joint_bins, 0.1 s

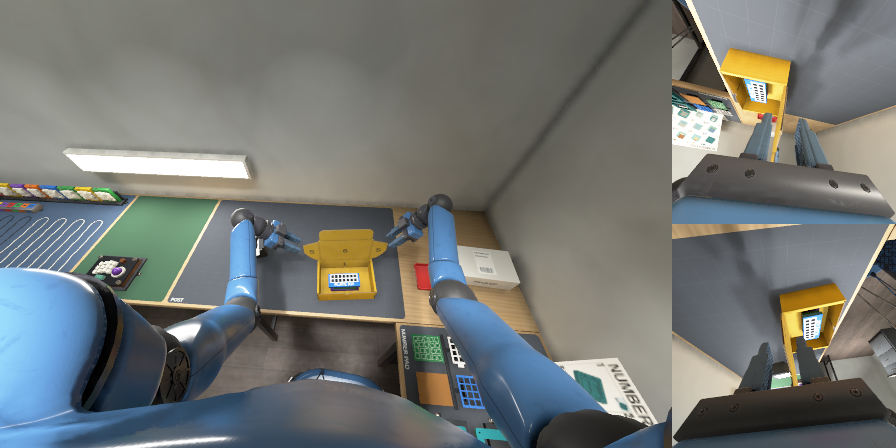R joints 2 38 57 32 -102 -98, 626 -122 208, -12 52 -85, -98 -19 2, 35. L joints 22 21 77 46 -104 -91, 555 242 192, 12 -70 -71, 98 19 -2, 34. Torso joints 805. Base. Camera 106 12 925, 62 10 -78, 16 -99 0

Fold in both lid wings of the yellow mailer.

127 128 123 128 133 127 95 125 127 126 128 133 128 92 128 128 128 128
